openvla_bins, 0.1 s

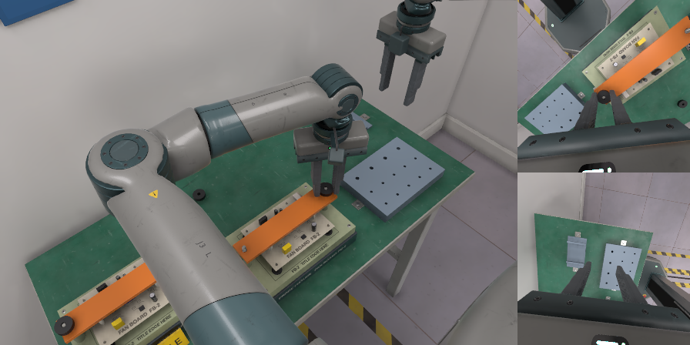R 315 -185 923, 7 64 77, 61 58 -54, 60. L 142 33 851, 8 63 77, -99 14 -1, 29. Base. Camera 819, -7 -63 -77

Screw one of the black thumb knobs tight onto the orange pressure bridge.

128 128 128 128 128 128 119 128 128 128 128 128 128 84 128 128 128
